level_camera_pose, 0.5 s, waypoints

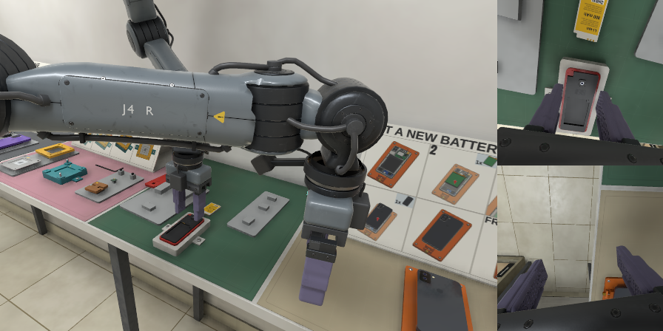R 107 290 312, -1 100 0, 26 0 97, 94. L -119 415 610, 0 100 0, 88 0 -47, 46. Base. Camera 470, 2 43 90, 100 -6 0
R527572328499600500526500597094 L470604402500600500588500453046 B500500500

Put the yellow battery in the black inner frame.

L480603424500600500586500449046
